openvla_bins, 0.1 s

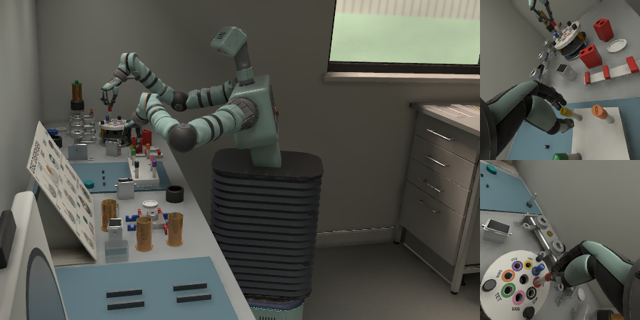R -554 -237 2273, -7 95 32, -81 13 -57, 0, tips 12 33 104, 17 42 104, 4 43 103. L -405 -59 2013, -7 94 32, 82 24 -52, 26, tips 12 -20 104, 20 -58 105, 6 -58 105. Base. Camera 713, 6 -94 -32

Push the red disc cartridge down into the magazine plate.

127 134 130 128 128 128 0 128 129 128 128 129 128 128 129 128 128 128 128 128 128 128 84 128 128 128 128 128 128 128 128 128 128 128 128
